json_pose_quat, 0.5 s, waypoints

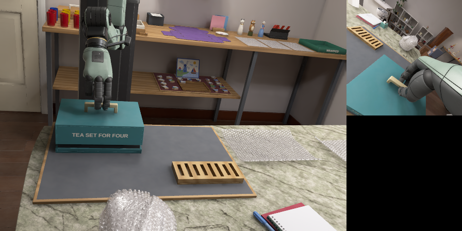R 520 -105 134, 1 0 -100, 99 -10 1, 9, tips 19 41 148, 31 69 149, 7 69 149, -13 52 67. Base. Camera 1435 -238 557, -84 34 -43, 31 94 14
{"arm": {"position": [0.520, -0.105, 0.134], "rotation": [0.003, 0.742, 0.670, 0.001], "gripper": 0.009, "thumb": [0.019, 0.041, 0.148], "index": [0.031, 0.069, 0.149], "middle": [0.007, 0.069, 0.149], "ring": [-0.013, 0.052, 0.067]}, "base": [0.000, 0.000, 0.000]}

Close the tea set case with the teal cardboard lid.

{"arm": {"position": [0.520, -0.106, 0.124], "rotation": [-0.002, 0.745, 0.667, 0.000], "gripper": 0.000, "thumb": [0.022, 0.057, 0.143], "index": [0.030, 0.061, 0.147], "middle": [0.007, 0.060, 0.145], "ring": [-0.013, 0.051, 0.068]}}
